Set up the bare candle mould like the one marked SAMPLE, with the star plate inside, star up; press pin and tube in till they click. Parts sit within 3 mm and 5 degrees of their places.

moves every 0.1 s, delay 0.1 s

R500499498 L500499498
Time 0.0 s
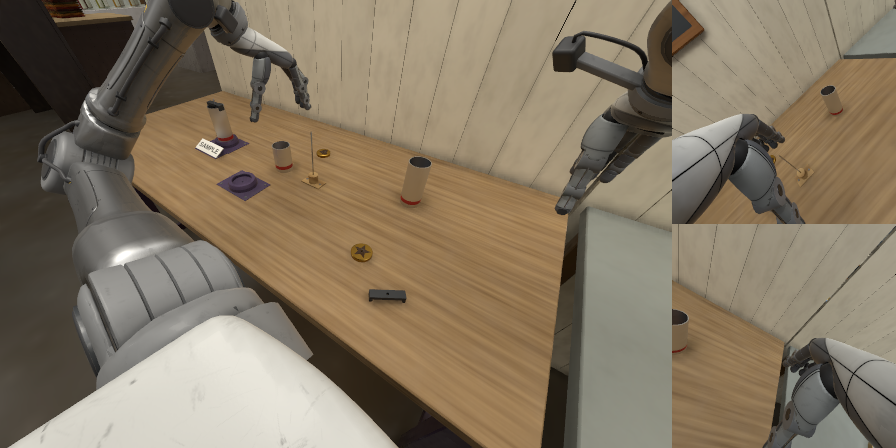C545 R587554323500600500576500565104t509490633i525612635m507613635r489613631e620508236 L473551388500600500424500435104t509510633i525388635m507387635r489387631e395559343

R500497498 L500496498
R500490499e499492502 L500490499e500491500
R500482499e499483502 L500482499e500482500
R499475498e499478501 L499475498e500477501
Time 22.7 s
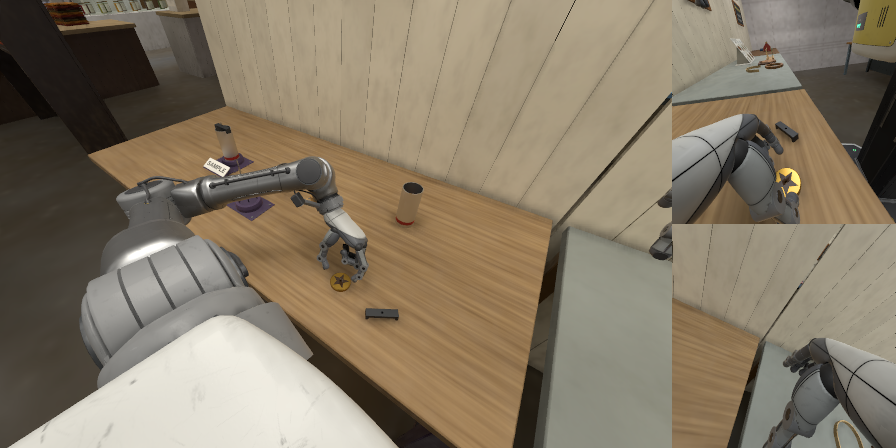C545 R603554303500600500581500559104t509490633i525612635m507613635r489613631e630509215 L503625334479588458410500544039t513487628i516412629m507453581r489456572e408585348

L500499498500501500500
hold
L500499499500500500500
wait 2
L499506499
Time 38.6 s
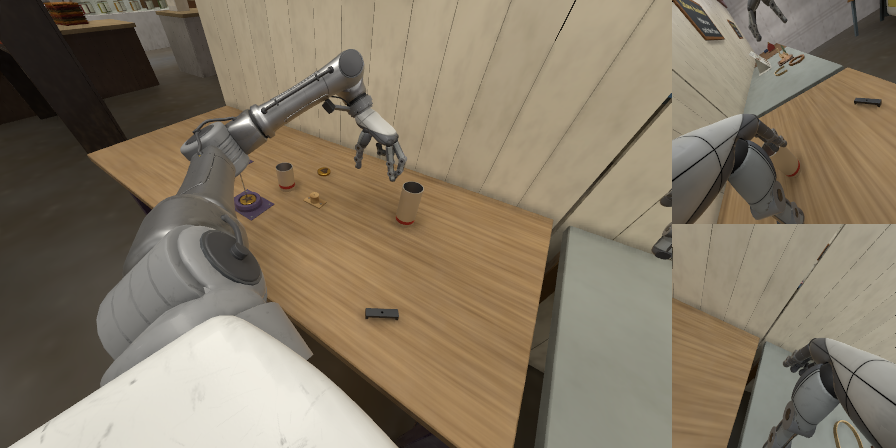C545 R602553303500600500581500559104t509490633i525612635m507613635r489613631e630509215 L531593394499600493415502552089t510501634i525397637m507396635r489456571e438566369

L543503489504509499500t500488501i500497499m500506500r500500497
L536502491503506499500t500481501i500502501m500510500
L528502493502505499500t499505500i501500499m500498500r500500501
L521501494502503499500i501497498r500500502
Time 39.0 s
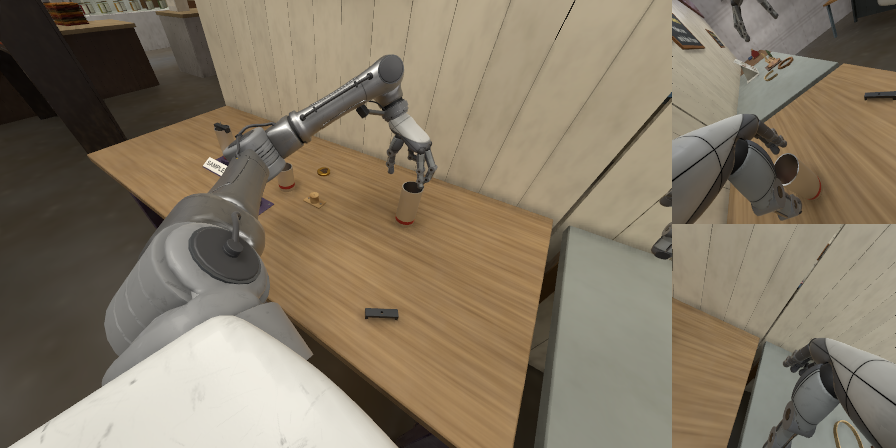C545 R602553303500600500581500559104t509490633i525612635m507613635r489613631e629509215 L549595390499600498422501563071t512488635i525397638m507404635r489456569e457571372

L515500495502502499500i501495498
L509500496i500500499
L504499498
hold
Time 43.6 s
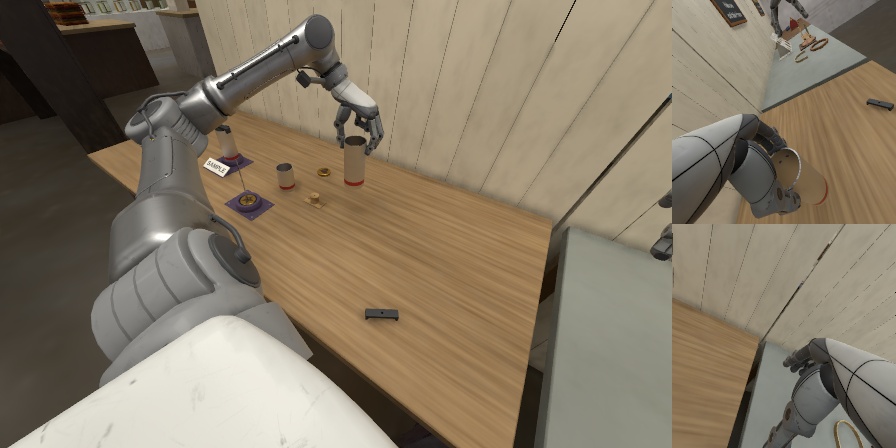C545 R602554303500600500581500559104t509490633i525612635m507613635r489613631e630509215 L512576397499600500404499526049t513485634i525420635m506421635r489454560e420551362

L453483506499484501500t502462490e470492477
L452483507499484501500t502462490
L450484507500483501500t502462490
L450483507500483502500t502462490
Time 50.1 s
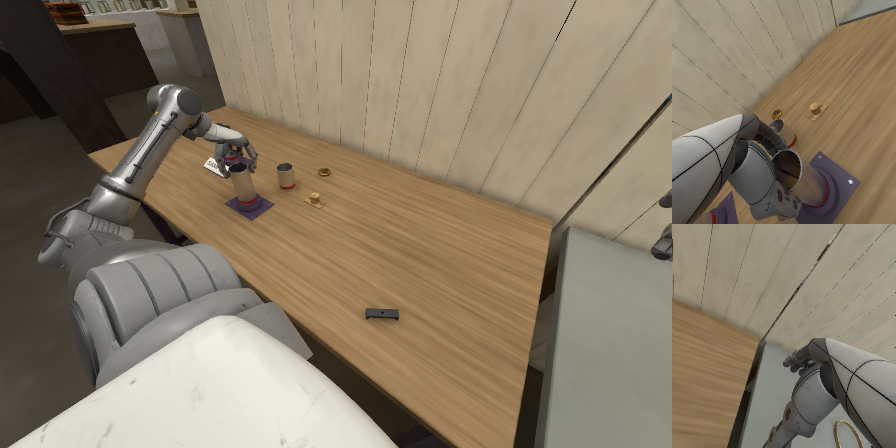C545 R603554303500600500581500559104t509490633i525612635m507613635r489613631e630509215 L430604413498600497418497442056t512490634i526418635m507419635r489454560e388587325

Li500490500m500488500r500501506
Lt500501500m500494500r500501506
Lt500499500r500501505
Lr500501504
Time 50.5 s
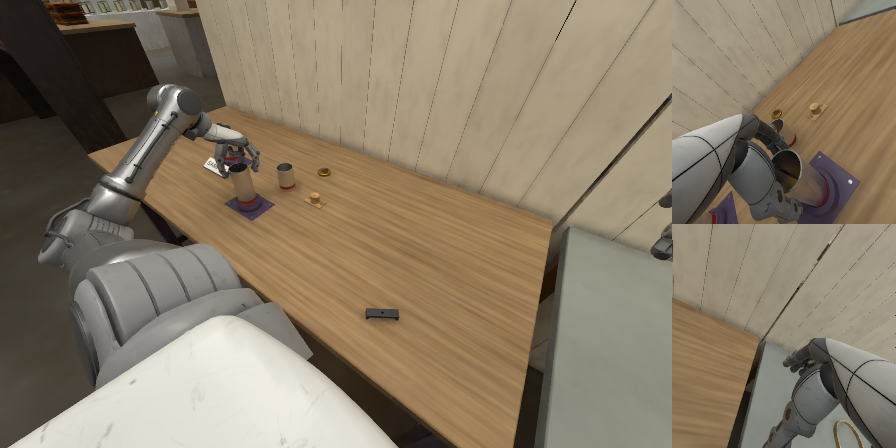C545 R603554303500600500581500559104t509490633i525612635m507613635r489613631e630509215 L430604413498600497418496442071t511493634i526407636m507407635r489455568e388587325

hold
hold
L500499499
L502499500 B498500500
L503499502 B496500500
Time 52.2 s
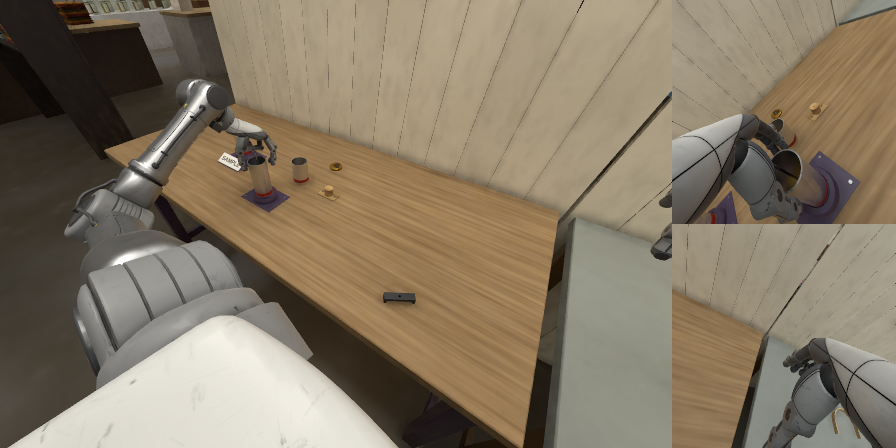C545 R603553303500600500581500559104t509490633i525612635m507613635r489613631e631509215 L442604423498600496418496442070t512492634i526407636m507407635r489456571e395584336

L509498507 B487500500
L507498505 B490500500
L507499504 B492500500
L506499503 B493500500
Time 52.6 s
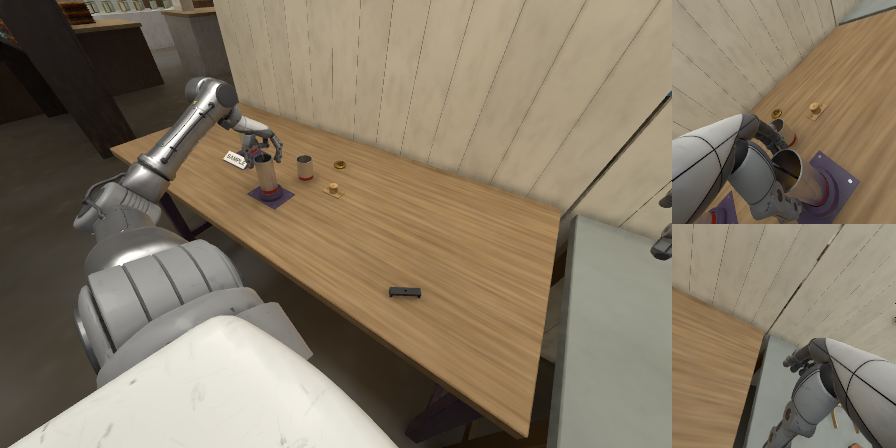C545 R603553303500600500581500559104t509490633i525612635m507613635r489613631e631509215 L446604427498600496418496442070t512492634i526407636m507407635r489456571e398582339

L503499501 B496500500
hold
hold
hold
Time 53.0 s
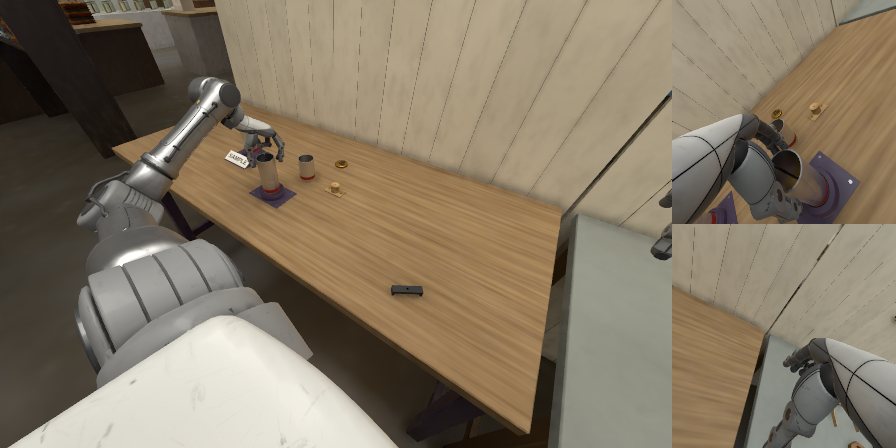C545 R603553303500600500581500559104t509490633i525612635m507613635r489613631e630509215 L447604427498600497418496442070t512492634i526407636m507407635r489456571e398582340

hold
hold
L500488498t501496500i500502500m500503500
L501477498t501494500i500505500m500505500
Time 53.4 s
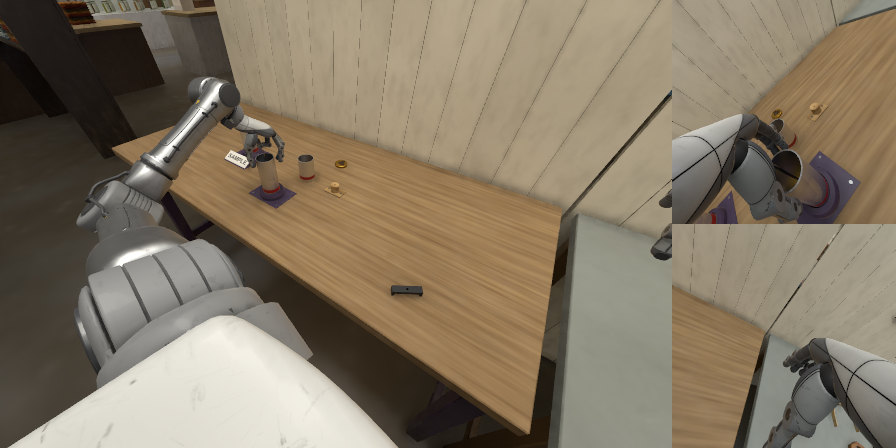C545 R603553303500600500581500559104t509490633i525612635m507613635r489613631e630509215 L447604427498600497418496442069t512492634i526407636m507407635r489456571e398582339

L504467495500503500500m500505500r500500501
L509463489500506500500t500499500i500505500m500505500
L520476478500510500500t500500501i500501500m500501500
L530496468500514499500t500491500i500504500m500504499r500500499
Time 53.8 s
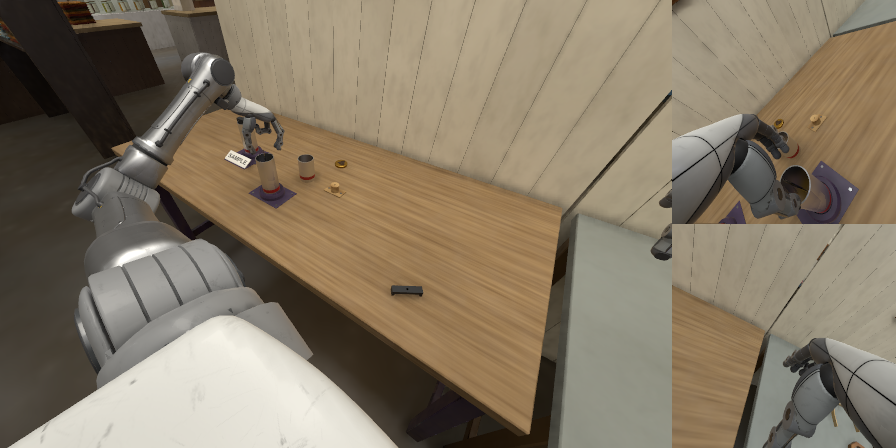C545 R603554303500600500581500559104t509490633i525612635m507613635r489613631e630509215 L450591424498600497415497447059t512488634i526412636m507413635r489456572e398576342

L534507464500517499500t500499500i500501500m500502500r500501500
L533510465499518499500t501497500i500503500m500502500
L530510468499519499500t500492499i500505499m500505499r500500499
L528509470499519499500t500499500i500501500m500501500r500499500
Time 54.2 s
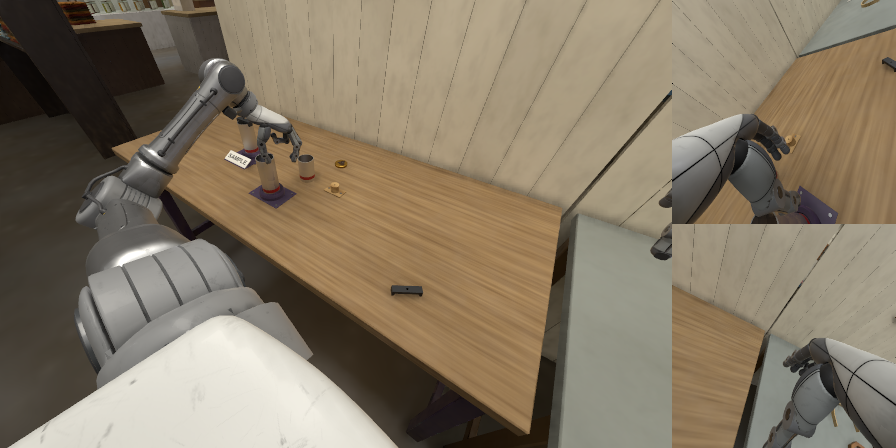C545 R603553303500600500581500559104t509490633i525612635m507613635r489613631e630509215 L464594410497600498405497470053t513484634i526415636m507415635r489457572e398580340

L527508471499518499500m500499500
L526508472499518499500r500500501
L525508473499519499500
L524507474500519499500
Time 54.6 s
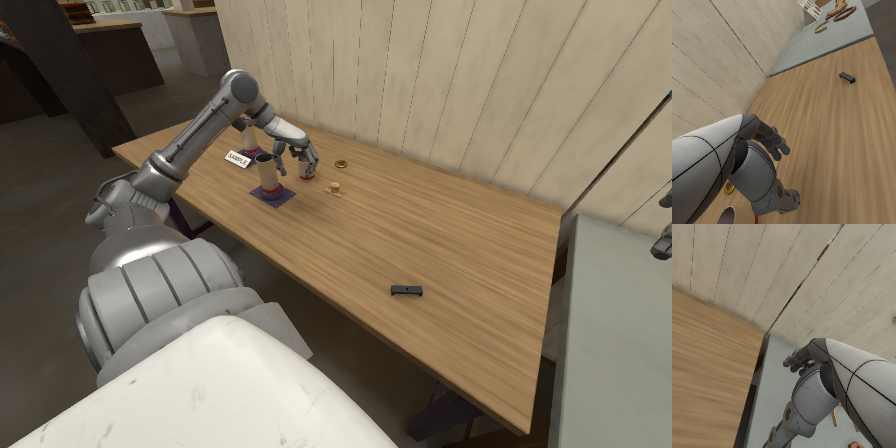C545 R603553303500600500581500559104t509490633i525612635m507613635r489613631e630509215 L475597398497600498400497498051t513483634i526415636m507415635r489456572e400583341

L523507475500518499500
L523507475499518499500
L523507475499519499500
L523506476499519499500
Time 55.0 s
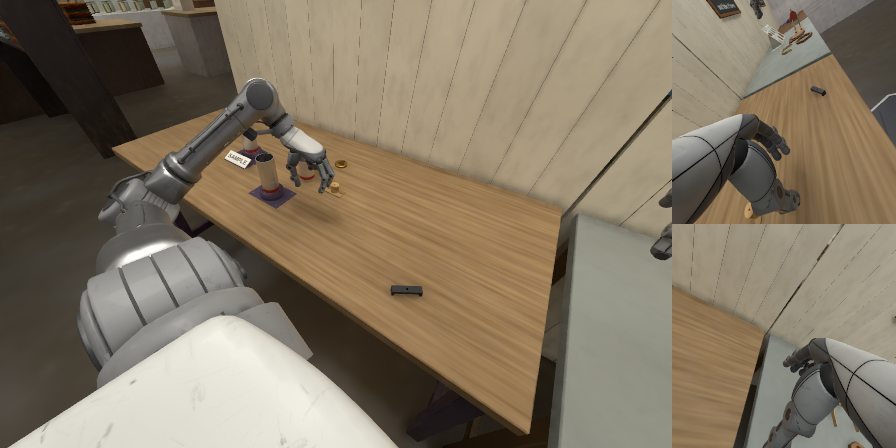C545 R603553303500600500581500559104t509490633i525612635m507613635r489613631e630509215 L485601388498600499403498525052t513483634i526415636m507415635r489456572e403584344

L522506477500518499500
L521506477500518499500
L521506476499518499500
L522506476499518500500
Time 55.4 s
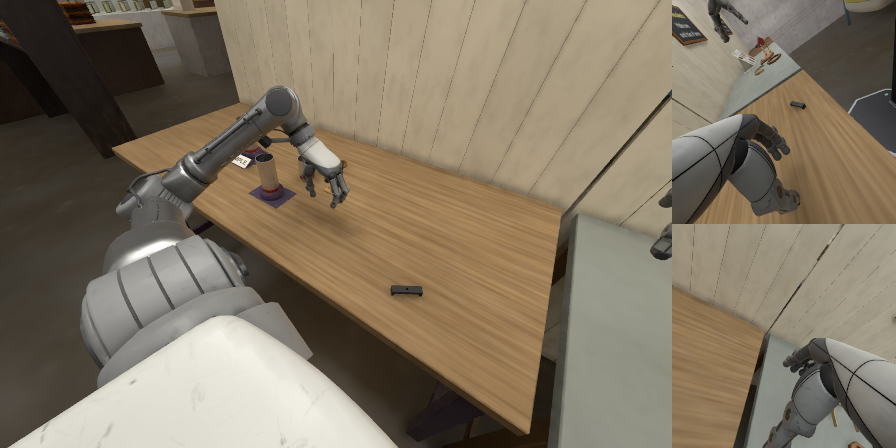C545 R603553303500600500581500559104t509490633i525612635m507613635r489613631e630509215 L495604378498600499414499551052t513483634i526415636m507415635r489456572e408585348

L522506477500518500500
L522506476500518499500
L522506476500518499500
L522506476500518499500
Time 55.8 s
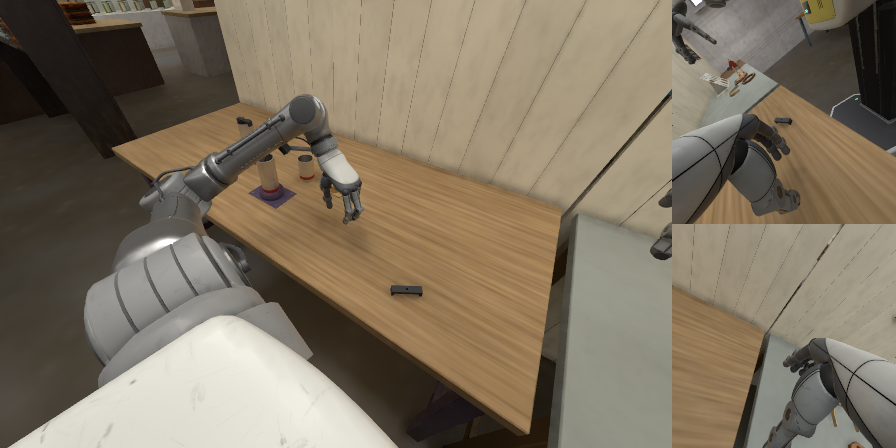C545 R603554303500600500581500559104t509490633i525612635m507613635r489613631e630509215 L504607368498600500431499573052t513483634i526415636m507415635r489456572e416586353

L523507475499518499500
L524507474499518499500e526502513
L524507474500518499500e525496514
L524506474500517499500e529502512
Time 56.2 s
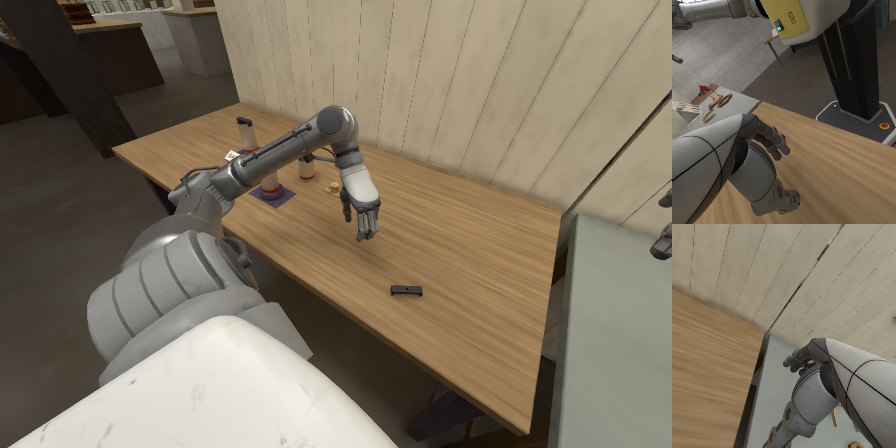C545 R602554303500600500581500559104t509490633i525612635m507613635r489613631e630509215 L514611357498600500454499589052t513483634i526415636m507415635r489456572e427588358

L526507472500517499500e534506511
L528508470500518499500e536500513
L530509468500518499500e540506510
L531509467499517499500e543505509
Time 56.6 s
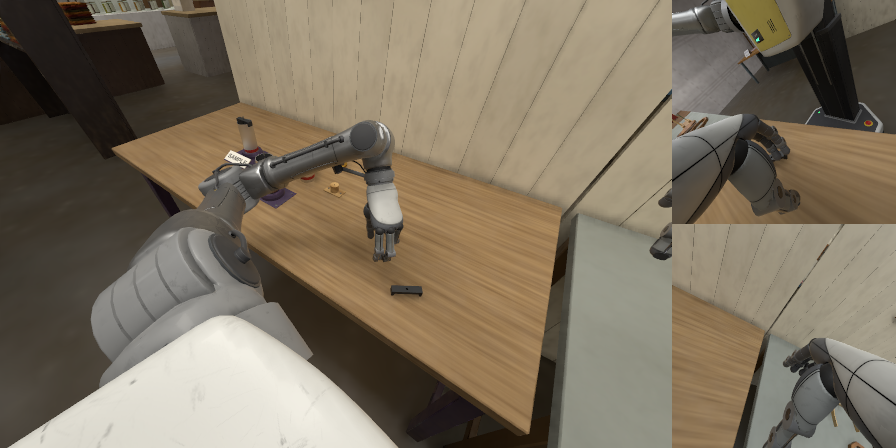C545 R602553303500600500581500559104t509490633i525612635m507613635r489613631e630509215 L526615345499600501479499598052t513483634i526415636m507415635r489456572e441588364

L529508469499514499500e540501508
L526507473500511499500e536504504
L521506477500508499500e531508500
L516504481500506499500e525509498
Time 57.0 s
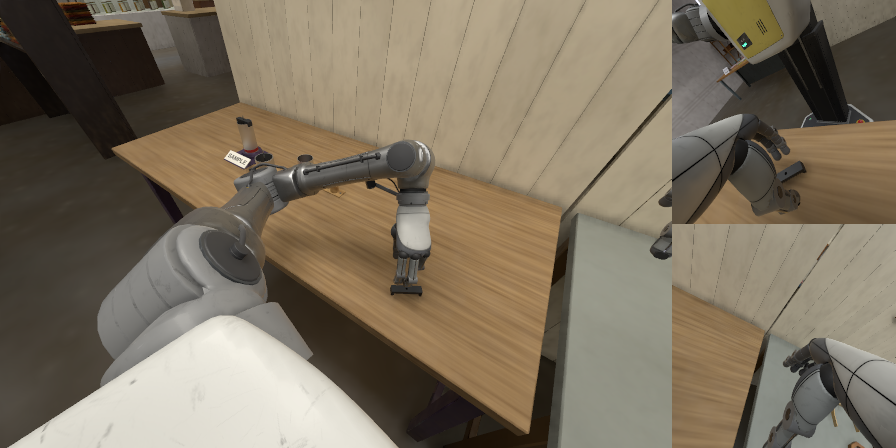C545 R602553303500600500581500559104t509490633i525612635m507613635r489613631e629509215 L538619333499600500500500600052t513483634i526415636m507415635r489456572e458590367

L512503486500504499500e519509497
L509502490500502499500
L504500495500501499500
L501499498
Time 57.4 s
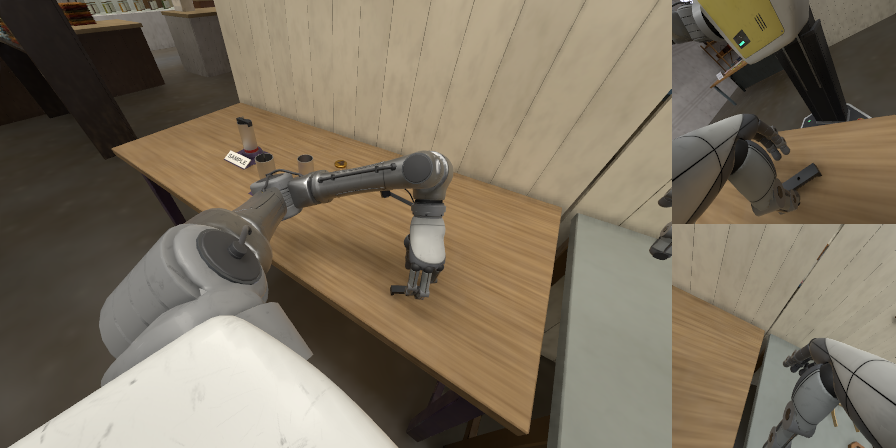C545 R602554303500600500581500559104t509490633i525612635m507613635r489613631e629509215 L543620328500600500505500600052t513483634i526415636m507415635r489456572e466593366

hold
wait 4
L499500499
hold
hold
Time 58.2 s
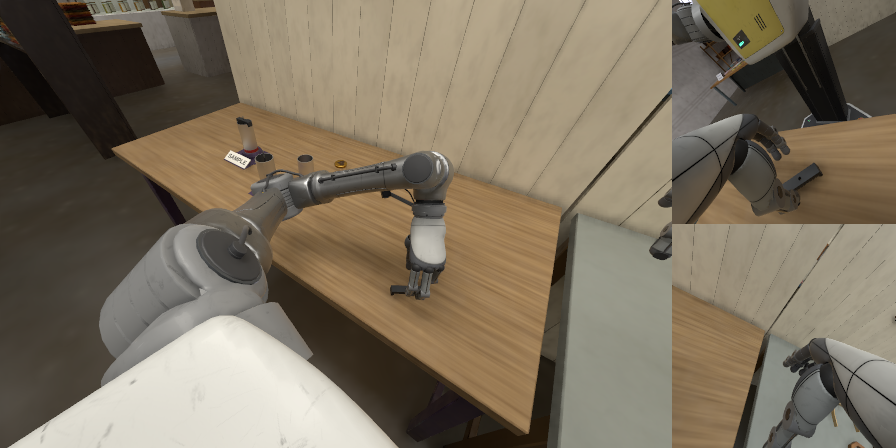C545 R602554303500600500581500559104t509490633i525612635m507613635r489613631e630509215 L543620328500600500506500600052t513483634i526415636m507415635r489456572e466593366

L500499499
hold
L500500499t500498500i500502500m500501500
L501507499t501494500i500505500m500505500
L502515499500500501500t501491500i500509500m500508500
L501519498t502489500i500511500m500510500
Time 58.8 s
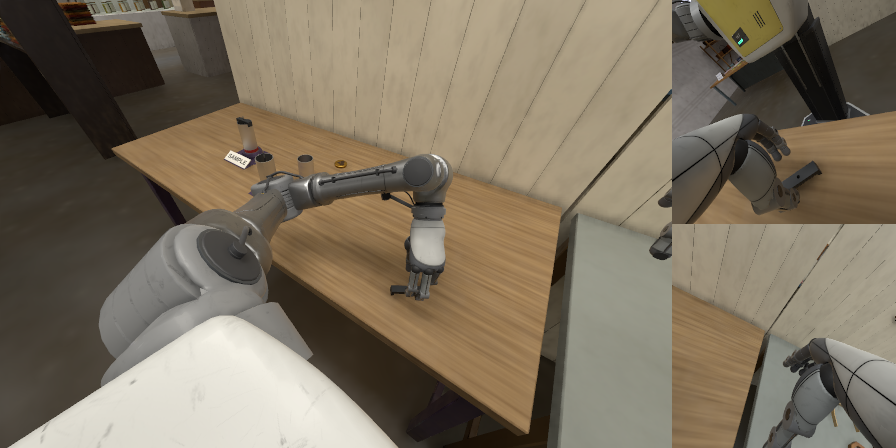C545 R602554303500600500581500559104t509490633i525612635m507613635r489613631e630509215 L543623328500600500505500600045t514480634i526419636m507418635r489456572e466594365

L500519499t502489500i500511500m500511500
L499515499t502490500i500511500m500511500
L500511499t501492500i500506500m500504500
L500505498t500498500i500504500m500504500
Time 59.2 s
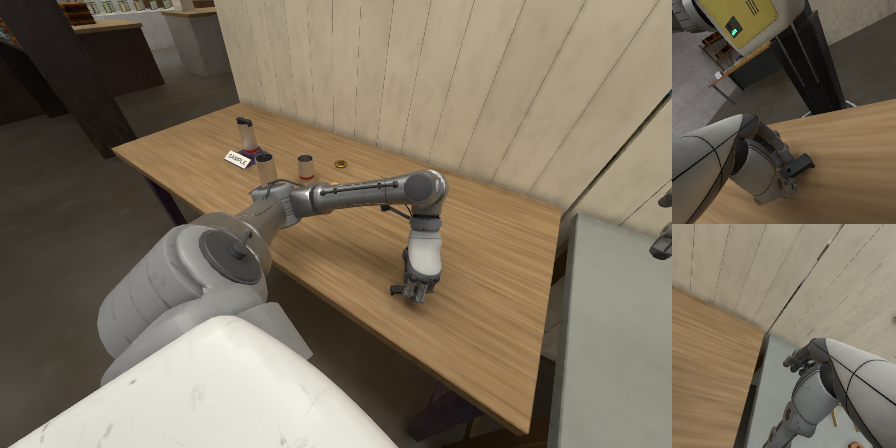C545 R602554303500600500581500559104t509490633i525612635m507613635r489613631e630509215 L543631328499600500506500600019t516467634i526432636m507432635r489456572e466598363

Lt500502500m500501500
Lt501491497i499507498m500505498r500500498
Lt502480493i498511496m500509496r500500497
Lt502476491i498512495m499510495r500500497
